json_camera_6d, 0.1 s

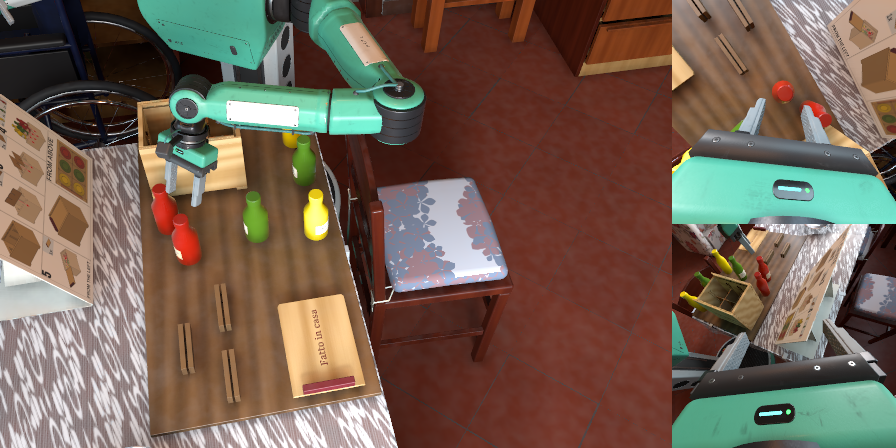R -719 -392 1423, 51 84 18, -74 53 -41, 110. L -302 -62 1395, -20 79 58, -85 -43 30, 54. Base. Camera 1281, 2 -61 -79
{"right": {"position": [-0.719, -0.392, 1.423], "rotation": [0.439, -0.076, -0.895, -0.741, 0.533, -0.408], "gripper": 0.110}, "left": {"position": [-0.302, -0.062, 1.395], "rotation": [-0.486, 0.430, -0.761, -0.851, -0.431, 0.300], "gripper": 0.054}, "base": [0.000, 0.000, 0.000]}

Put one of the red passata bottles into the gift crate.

{"right": {"position": [-0.719, -0.392, 1.423], "rotation": [0.439, -0.077, -0.895, -0.741, 0.533, -0.409], "gripper": 0.110}, "left": {"position": [-0.306, -0.046, 1.407], "rotation": [-0.485, 0.431, -0.761, -0.852, -0.430, 0.299], "gripper": 0.054}, "base": [0.000, 0.000, 0.000]}
